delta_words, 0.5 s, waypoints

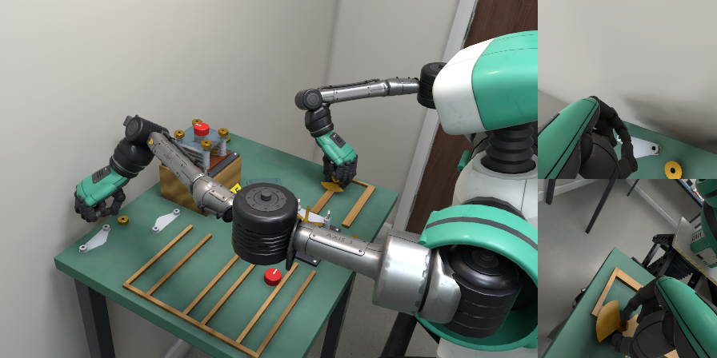R 227 691 1008, -1 100 0, 85 1 -52, 15, tips 15 26 125, 15 68 126, 6 44 74, -10 40 66, -21 39 60. L -293 663 770, 0 100 0, 94 0 35, 0, tips 17 -39 106, 19 -51 107, 7 -43 68, -10 -41 61, -21 -40 55. Base. Camera 709, 5 57 82, 100 -8 0

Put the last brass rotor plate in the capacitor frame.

R right 0 ccw 1 close 11t500508500i500492500m500500500r500500499l500500499 L down 1 tipaway 0 open 1t500499499i500502499m500500501r500500500l500500500 B500500500
